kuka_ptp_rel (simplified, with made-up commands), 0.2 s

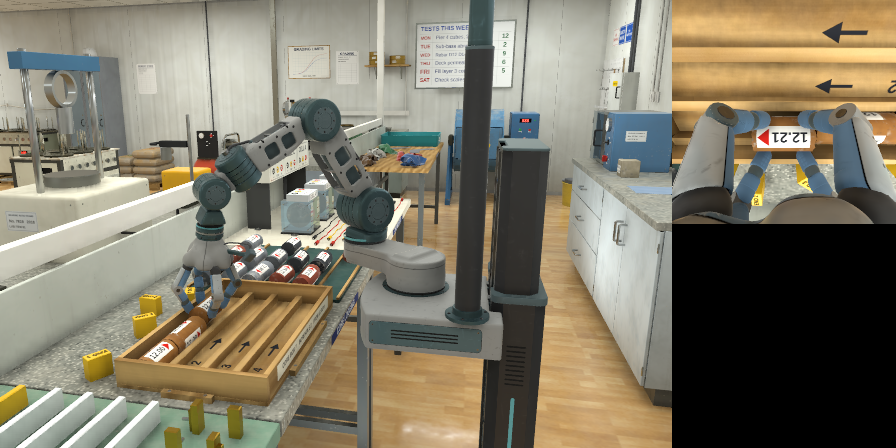R joints 33 -79 25 102 8 49 -5, 512 185 65, 12 0 -99, 71 70 8, 55, tips 0 -37 156, 37 0 157, 0 38 157, -38 0 157. Torso joints 551. Base. Camera -46 1262 537, 22 -94 -24, -97 -23 -1

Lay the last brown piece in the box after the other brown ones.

PTP_REL {A1 0.05, A2 -0.07, A3 1.17, A4 0.71, A5 -0.26, A6 -1.88, A7 0.38}
GRIP(40.3)
